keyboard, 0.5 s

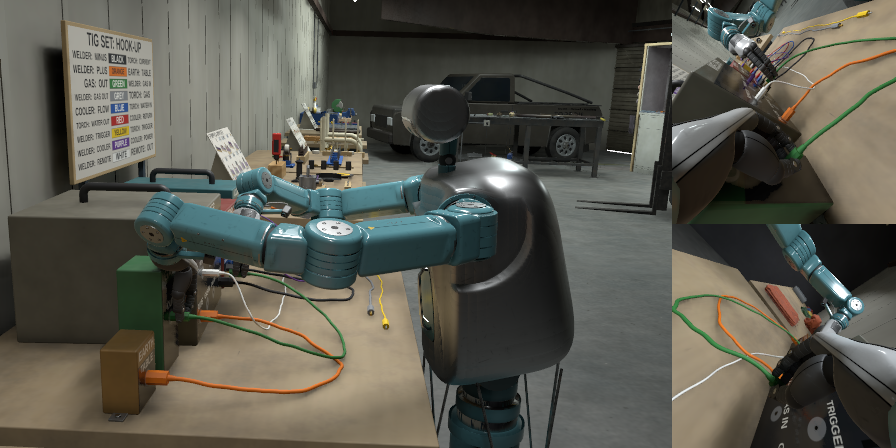R -196 401 1373, -15 97 -21, 2 -21 -98, 11, tips 15 33 124, 24 58 125, 7 58 126. L -275 416 1138, -10 99 0, -5 0 -100, 10, tips 20 -34 124, 26 -59 126, 7 -59 126. Base. Camera 1324, 1 21 98, 100 -3 0

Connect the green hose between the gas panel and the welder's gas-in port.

R> x11 L> d10 r1 w1 x10
